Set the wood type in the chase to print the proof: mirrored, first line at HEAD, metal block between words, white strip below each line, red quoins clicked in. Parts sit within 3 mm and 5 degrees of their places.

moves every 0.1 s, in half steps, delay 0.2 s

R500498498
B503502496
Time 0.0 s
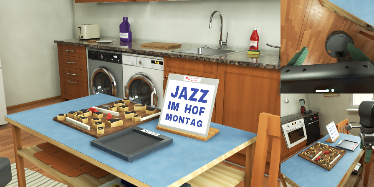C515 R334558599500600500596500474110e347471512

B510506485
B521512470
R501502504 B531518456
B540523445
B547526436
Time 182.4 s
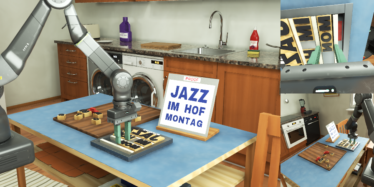C515 R481628554500600500430500429037e428493559

R473492534500494500500
R463492548500492500500
R453490564500492498500
R446490575500492500500
R440490582500492500500
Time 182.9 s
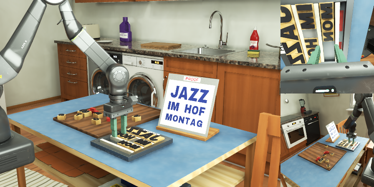C515 R476624561500600500433500426041e423490563

R437492585502492500500
R437492587502490500500
R437492587500490500500
R437494587500492500500
R437496585502492500500
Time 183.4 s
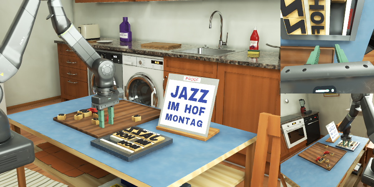C515 R462622583500600500439500421041e412486574

R439500586502492500500
R439502586502490500500
R437502585502490500500
R439502586502492500500
R439504586500492500500
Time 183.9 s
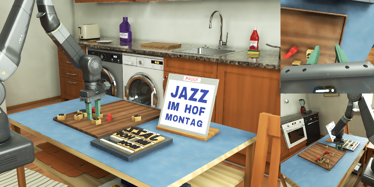C515 R446622607500600500445500416041e401485586

R439506586500492500500
R440508582502492500500
R444508577501490502500
R452506566501490502500
R460506554500492500500
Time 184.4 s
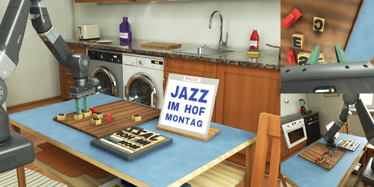C515 R430623630501600500452500412041e391487598

R472504536
R484500523502496500500
R492498508
R496500501
hold
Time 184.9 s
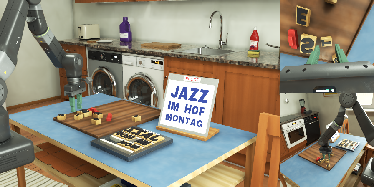C515 R421625643500600500458500409041e386490604

hold
R500498498
hold
R501498496
R503498497
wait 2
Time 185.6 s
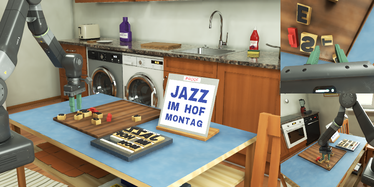C515 R421625644500600500458500409041e386490605

hold
R499510498500502500500
R499520496500504500500
R499524498
R499520498
R499516498
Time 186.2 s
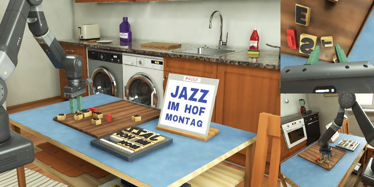C515 R421627643500600500457500410041e387491606

R500510498
hold
hold
R499498498500500500487
hold
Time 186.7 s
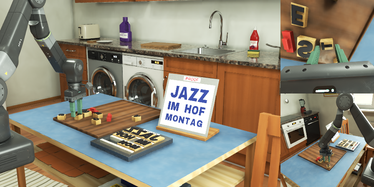C515 R421631643500600500456500410041e388493609

hold
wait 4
R500492498
R500484498
R500472498
R500466498
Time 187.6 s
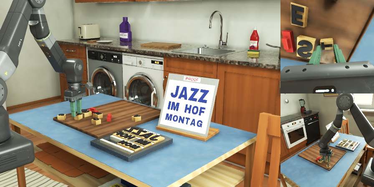C515 R421631643500600500457500410033e388493608

R505468489500502500500
R512476478500504500500
R524482463500506500500
R534484449500508500500
R544486433500508500500
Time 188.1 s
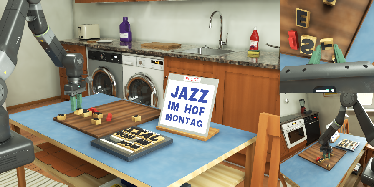C515 R422624641500600500455500411033e386489603

R551486420500508500500
R555488413500510498500
R558490409499510498500
R558492409498508500500
R558494409500508500500
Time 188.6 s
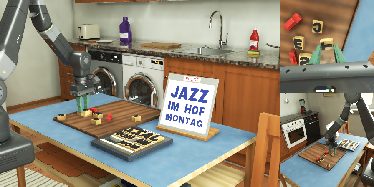C515 R434620623500600500448500414033e393484592

R558496409500510500500
R558498409498510500500
R558500409498508500500
R557502411499508498500
R557506411500510498500
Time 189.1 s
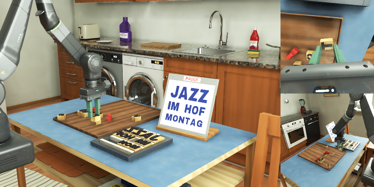C515 R449619599499600500441500419033e402483580

R557506411500510498500
R557508413498510500500
R553508419498508500500
R546508431498508500500
R535506443498508500500
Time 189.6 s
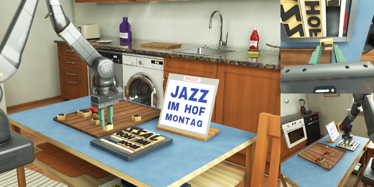C515 R465621575500600500435500424033e413485569

R522504460500506500500
R515500475500504498500
R507500487
hold
hold
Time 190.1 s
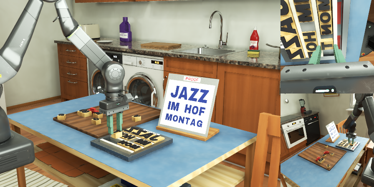C515 R474622562500600500430500428033e420488563

R496498501
hold
hold
R496498501
R495498503
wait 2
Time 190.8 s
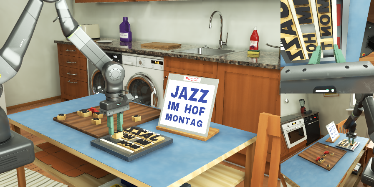C515 R474623561500600500430500429033e420488563

hold
R498510500
R498520500
R498526500
R500524498
R500522498
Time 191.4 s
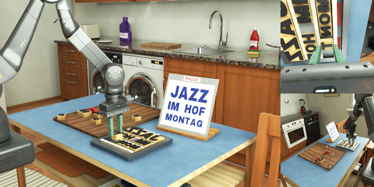C515 R474625561500600500430500429033e422489563

R500518498
R500510498
R501506496500502500510
R500502498500502500504
R498500500500500500500
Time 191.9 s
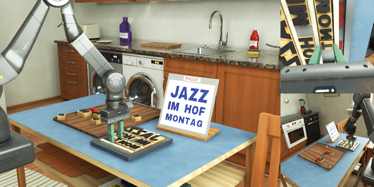C515 R474630561500600500430500429033e426493564

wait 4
R498498500
hold
hold
R498490500
R498482500
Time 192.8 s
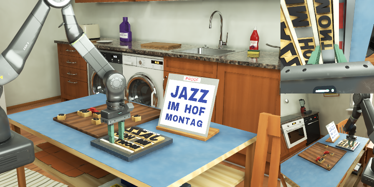C515 R475631561500600500430500429037e426493564

R498472500
R498470501
R500476510
R502488523500502500505
R508492543500504500500
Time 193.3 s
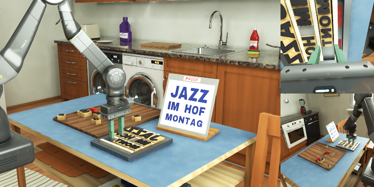C515 R475625561500600500430500429037e423490563

R512490561500506500500
R515488578500506500500
R518488591500506500500
R520488600500506500500
R521490604500506500500
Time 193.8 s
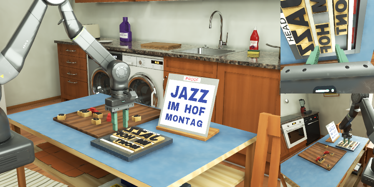C515 R478623576500600500427500432042e422491569

R523494605502506500500
R523498605502504499500
R521502604500506498500
R521504604500506500500
R522508602502506500500
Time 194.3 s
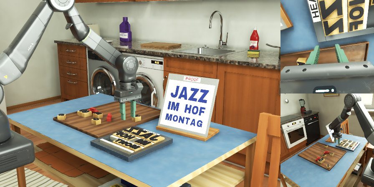C515 R485622604500600500423500436042e423496583

R521510596502506499500
R517510581500506498500
R513508565500504500500
R509504546502504500500
R505502528
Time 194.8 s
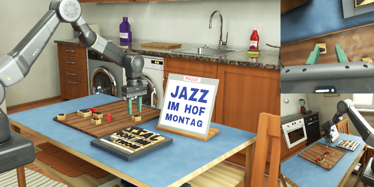C515 R491624629500600499420500440042e425507596

R501500513
R499498504
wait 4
R500498498
hold
hold
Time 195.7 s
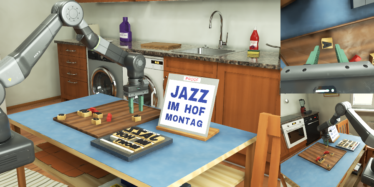C515 R493625634500600500419500442042e426511600

hold
R499510498
R499522498
R499526498
R498522500
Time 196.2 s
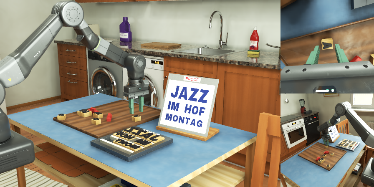C515 R493626634500600500419500442042e426511600

R498514500
R498508500500500500486
hold
hold
hold
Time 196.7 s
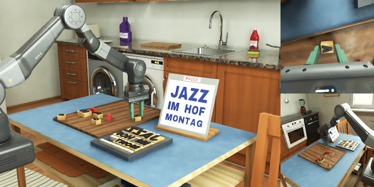C515 R493631634500600500419500442042e428514601

hold
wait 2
R498492500
R498484500
R498472500
R499466498500498500500
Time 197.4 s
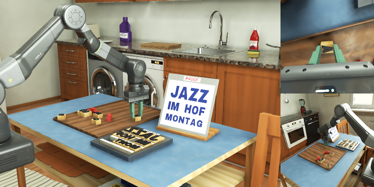C515 R493631634500600500419500442033e428514601

R496468493500488500500
R495476486500474500500
R491482477500456500500
R490484467500442500500
R486488457500434500500
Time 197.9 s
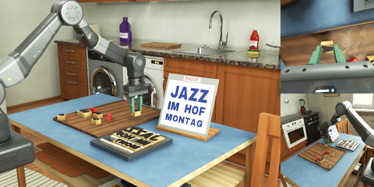C515 R492624633500600500425500434033e426510599

R484488451500432498500
R481490444498430500500
R481488444498430500500
R481492444500430500500
R482494442500430500500
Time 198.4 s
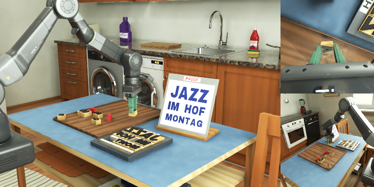C515 R489621621500600500475500403033e423503593

R482494442500430500500
R481494444500430500500
R481494444498430500500
R482498442498428500500
R481498444500428500500
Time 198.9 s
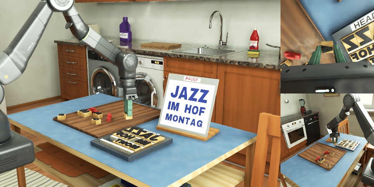C515 R484619608500600500532500405033e421496584

R481500444500430500500
R481500444500430500500
R482502442498430500500
R481502444498430500500
R481504444500430500500
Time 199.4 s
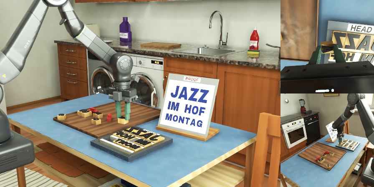C515 R479619591500600500587500450033e419491577

R481506444500428500500
R481506444500428500500
R481504446500430500500
R482506448500430500500
R485506455498432500500
